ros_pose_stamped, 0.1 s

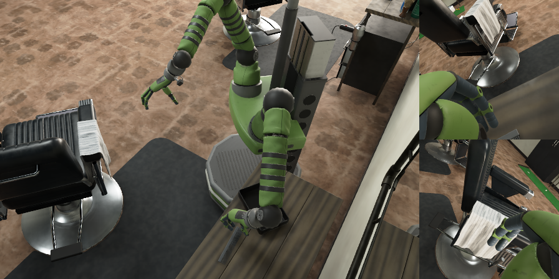R 550 73 977, 0 0 -100, 100 0 0, 118, tips 15 -28 141, 23 110 144, 6 110 144. L 328 698 869, -7 2 -100, -77 64 6, 44, tips 15 -12 146, 23 -70 144, 6 -71 144. Camera 567 1235 2048, -14 -64 -75, -98 19 2
right_pose: {position: {x: 0.5497, y: 0.0727, z: 0.9768}, orientation: {x: -0.707, y: -0.707, z: -0.002, w: 0.000}}
right_gripper: {position: 0.1181}
right_thumb: {thumb_x: 0.0151, thumb_y: -0.0277, thumb_z: 0.1408}
right_index: {index_x: 0.0232, index_y: 0.1102, index_z: 0.1438}
right_middle: {middle_x: 0.0062, middle_y: 0.1104, middle_z: 0.1438}
left_pose: {position: {x: 0.3276, y: 0.6984, z: 0.8693}, orientation: {x: 0.425, y: -0.904, z: -0.021, w: 0.026}}
left_gripper: {position: 0.0438}
left_thumb: {thumb_x: 0.0150, thumb_y: -0.0116, thumb_z: 0.1463}
left_index: {index_x: 0.0230, index_y: -0.0701, index_z: 0.1437}
left_middle: {middle_x: 0.0059, middle_y: -0.0706, middle_z: 0.1436}

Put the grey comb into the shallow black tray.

right_pose: {position: {x: 0.5498, y: 0.0729, z: 0.9767}, orientation: {x: -0.707, y: -0.707, z: -0.001, w: 0.000}}
left_pose: {position: {x: 0.3289, y: 0.6973, z: 0.8552}, orientation: {x: 0.425, y: -0.905, z: -0.021, w: 0.026}}
left_gripper: {position: 0.0439}
left_thumb: {thumb_x: 0.0149, thumb_y: -0.0117, thumb_z: 0.1463}
left_index: {index_x: 0.0231, index_y: -0.0703, index_z: 0.1437}
left_middle: {middle_x: 0.0059, middle_y: -0.0712, middle_z: 0.1435}
